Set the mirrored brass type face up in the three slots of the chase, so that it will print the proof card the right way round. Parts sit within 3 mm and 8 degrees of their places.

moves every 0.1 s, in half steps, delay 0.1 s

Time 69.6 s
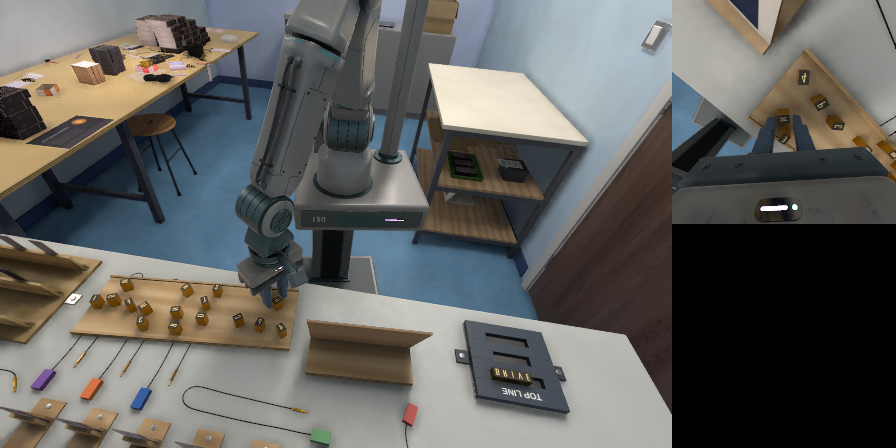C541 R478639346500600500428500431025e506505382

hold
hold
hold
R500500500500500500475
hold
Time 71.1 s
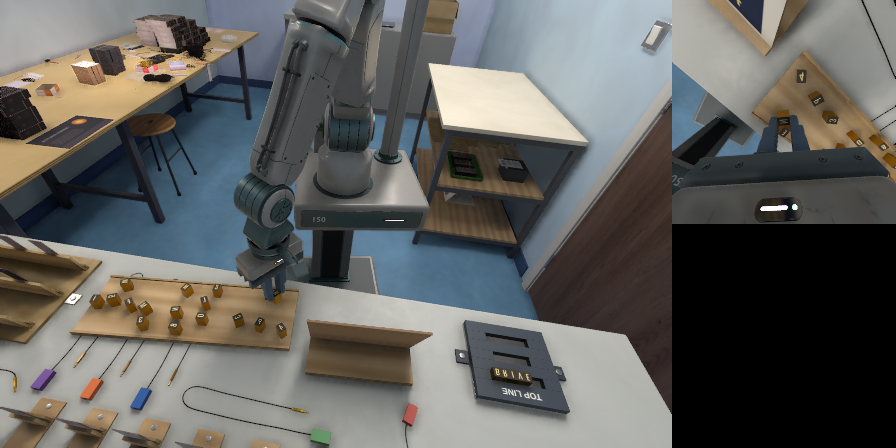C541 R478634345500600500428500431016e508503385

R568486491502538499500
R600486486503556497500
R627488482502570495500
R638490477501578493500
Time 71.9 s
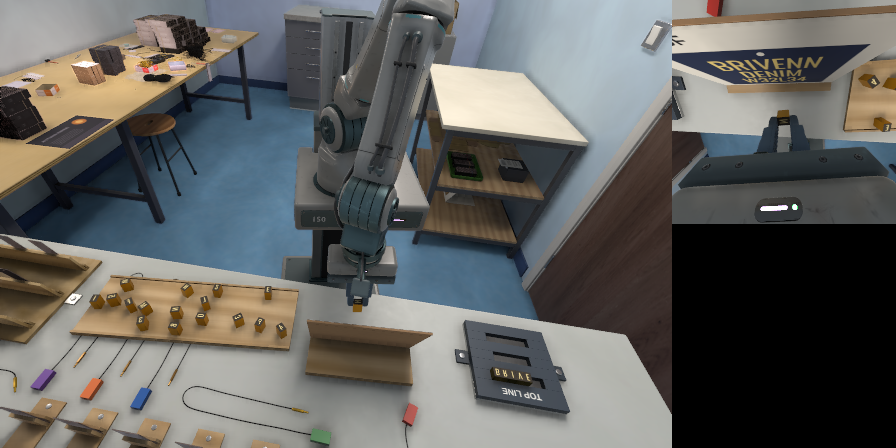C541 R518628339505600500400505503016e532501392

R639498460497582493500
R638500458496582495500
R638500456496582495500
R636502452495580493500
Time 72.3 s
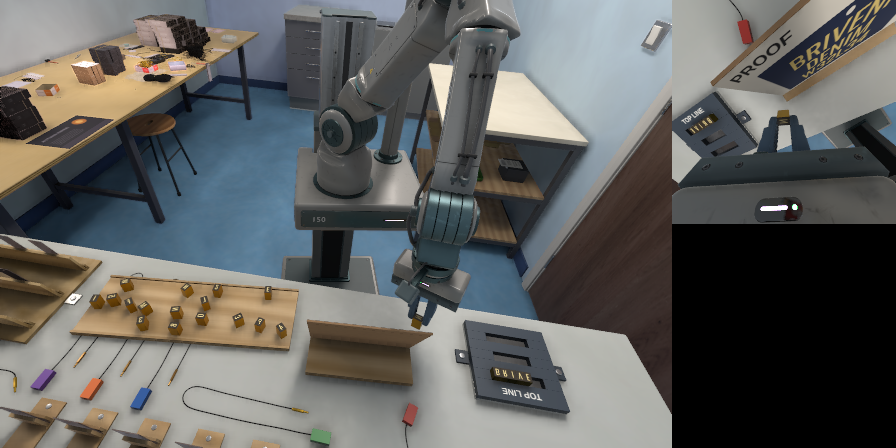C541 R549628330507600494422509562016e549506394

R633504449495580493500
R629508446494582496500
R627510445495580498500e607582518
R618510446493576499500e599590515
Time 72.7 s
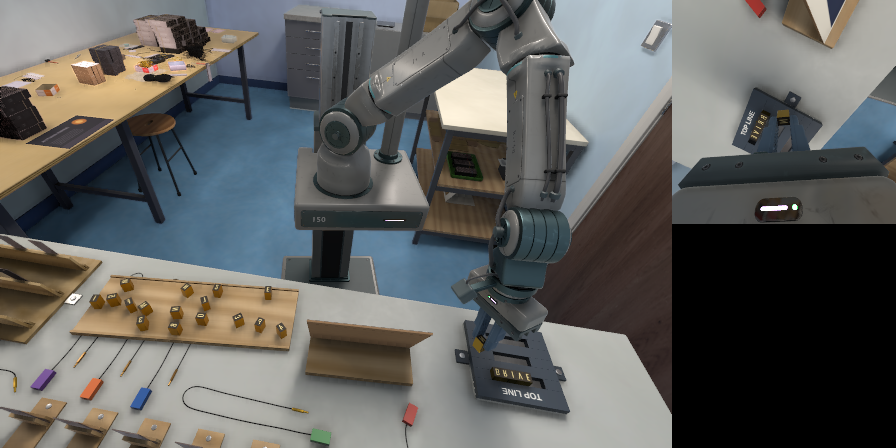C541 R576629320505599488467513594016e568517397

R600512454493564499500e577584509
R578512463495552498500e555572501
R552510474497536499500
R532508482497524499500
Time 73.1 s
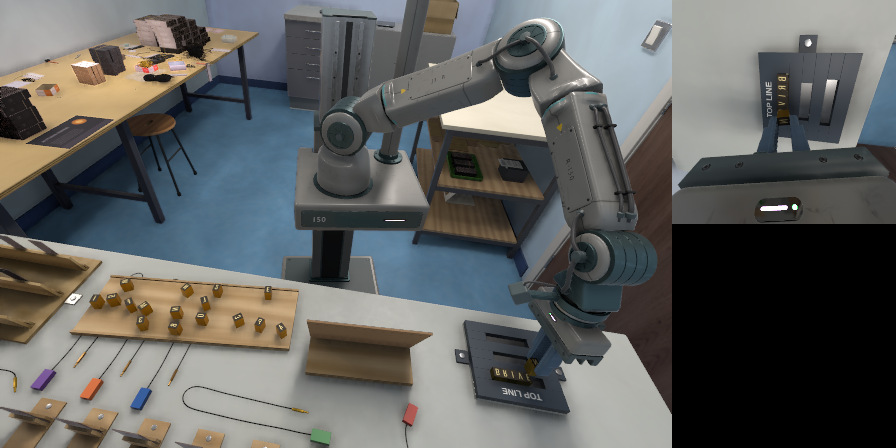C541 R595632311499599484508516598016e585534399

R514506492
hold
hold
hold
hold
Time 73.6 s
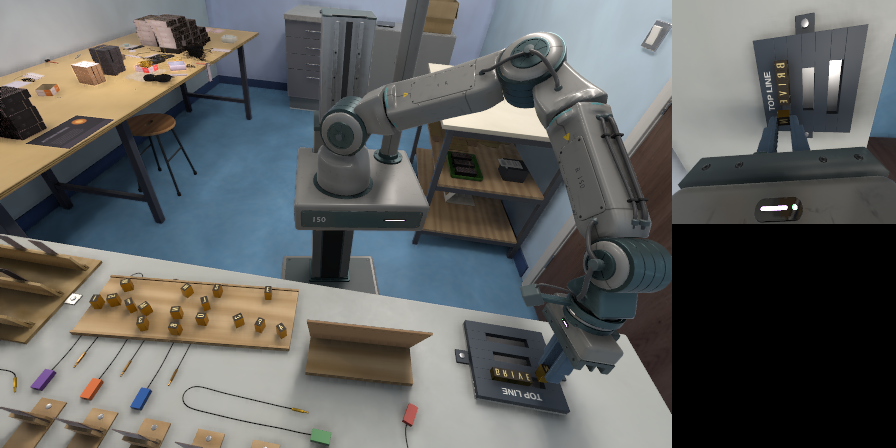C541 R598633310498599483515517597016e588539399

hold
R497498499
hold
R497498499
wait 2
R499512498
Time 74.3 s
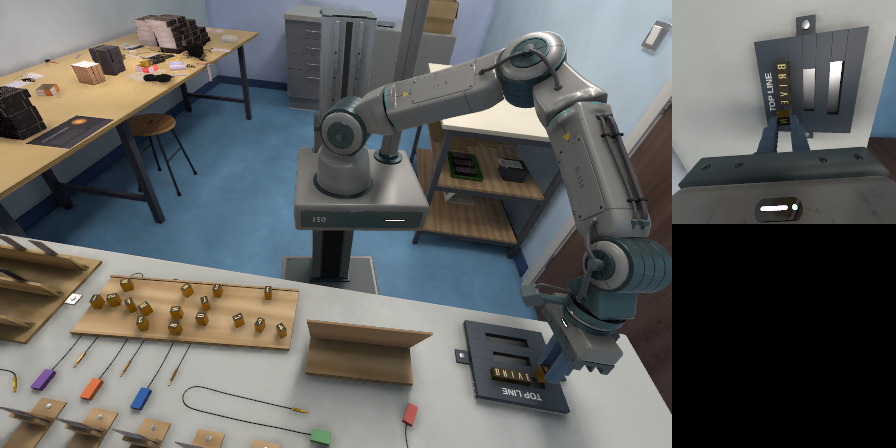C541 R597632309498599483515517597016e587538398

R499524498
R497526499
R498520501
R498512505
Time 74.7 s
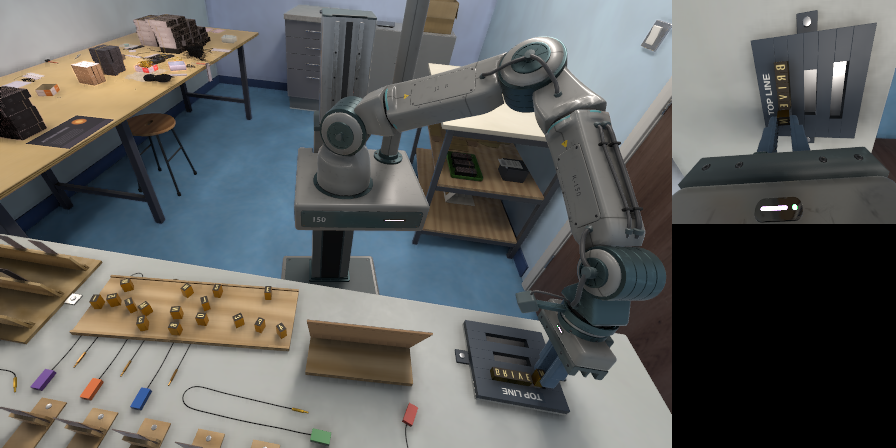C541 R597636309498599483515517597016e588540397

R499508507503500501500
R498504505510500498500
R496508500518500497500
R493512499524500496500
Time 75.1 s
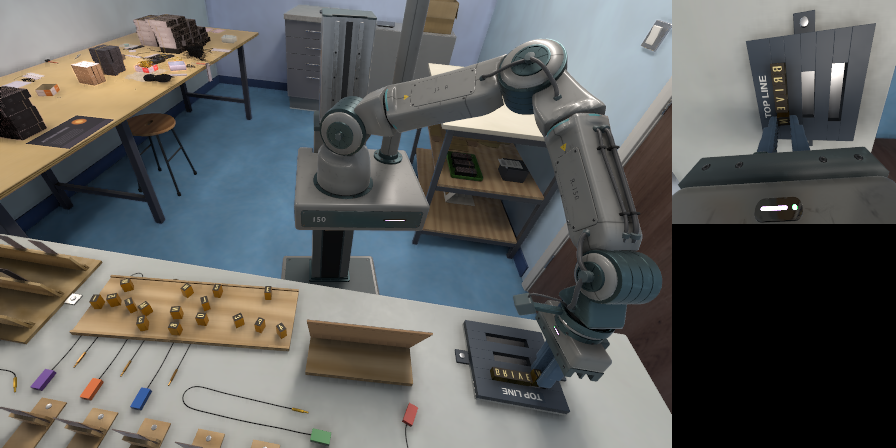C541 R597638310498599485515515598016e588541396

R495514498523500497500
R495512498514500498500
hold
hold
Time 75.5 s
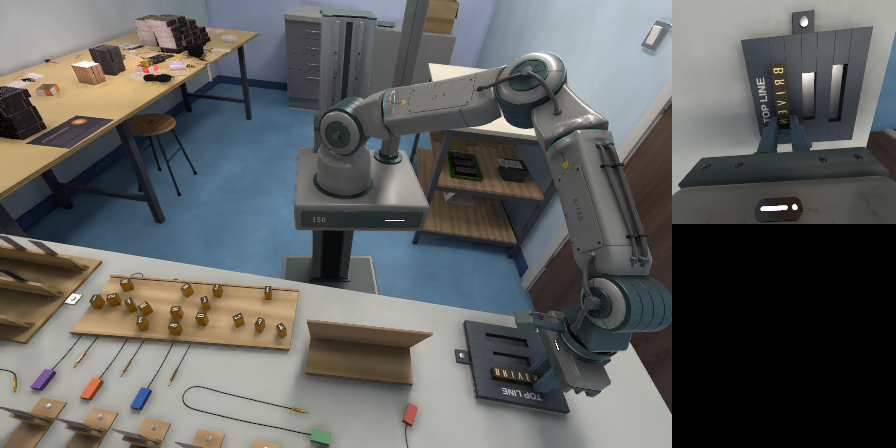C541 R597640309501600500515500599016e585544388

R496500500
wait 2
R496500500501500502510
R498498501501500502509
hold
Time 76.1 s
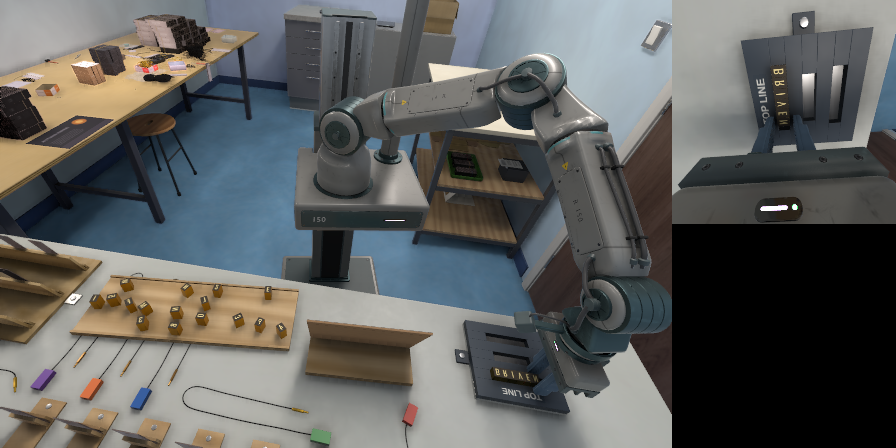C541 R596641309500600500515500599026e585544387

hold
hold
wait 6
R500488500
R499474503
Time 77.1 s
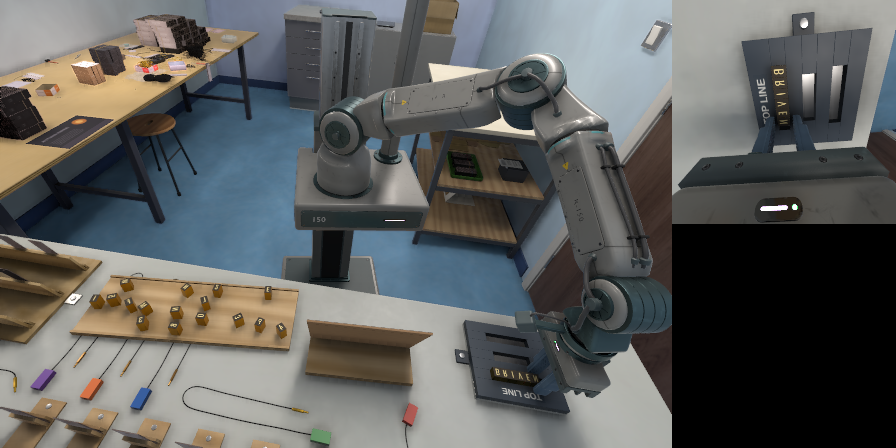C541 R596640309500600500515500599025e585544388

R489472511500502500500
R474484522
R449490539500504500500
R425488555500506500500e486444538
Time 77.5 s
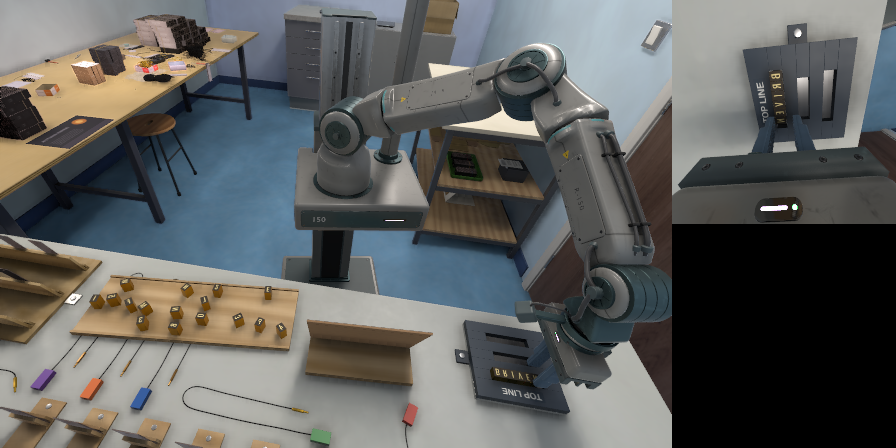C541 R594636311500600500516500599025e584540390

R402484567500506500500e478436542
R389486568500506500500e470436536
R382490564500508500500
R377492558500508500500
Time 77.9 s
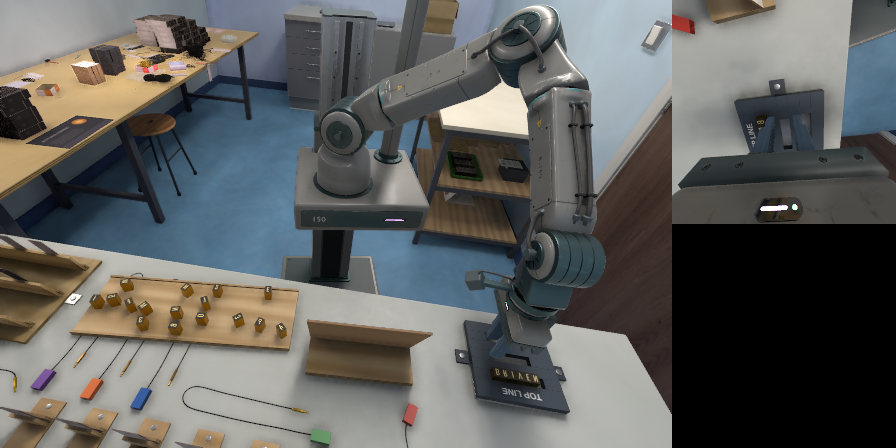C541 R577634323500600500520500598025e580528397

R372494551503508501500
R369494544503508501500
R368494537501508502500e449464487
R369494533500508500500e448470480
